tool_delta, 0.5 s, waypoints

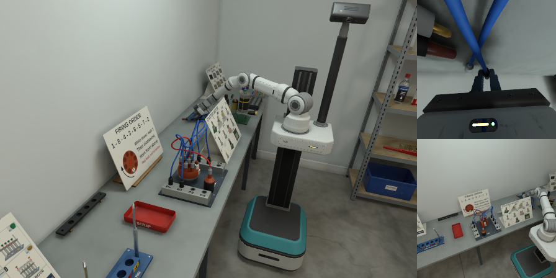R -94 884 2063, -74 66 -15, 19 -1 -98, 13. Base. Camera 1716, 3 45 89, 100 -6 0

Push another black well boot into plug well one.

R388553448488493491487
